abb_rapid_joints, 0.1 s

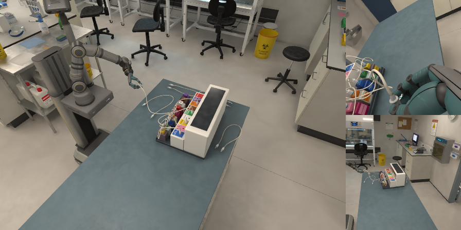R joints -53 10 -3 116 111 -66 39, 464 195 1050, 94 13 -31, -1 -91 -42, 8, tips 13 29 104, 21 50 106, 5 49 105. Torso joints 526. Base. Camera 1246 -724 1977, -34 60 -72, 88 48 -1
MoveAbsJ [-53.5,10.4,-3.4,115.9,111.1,-65.6,39.4], vmax, fine, tool0;
g_MoveTo 7.5;
Set_thumb [13.5,29.1,104.3];
Set_index [20.7,49.6,105.5];
Set_middle [5.0,48.7,104.6];
Set_torso [525.8];
Set_base [0.0,0.0,0.0];

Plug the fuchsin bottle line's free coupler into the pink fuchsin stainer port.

MoveAbsJ [-53.4,10.5,-3.4,115.8,111.0,-65.5,39.4], vmax, fine, tool0;
g_MoveTo 0.0;
Set_thumb [14.8,43.3,99.2];
Set_index [18.8,41.0,102.5];
Set_middle [5.1,42.8,102.0];
Set_base [3.5,0.0,0.0];
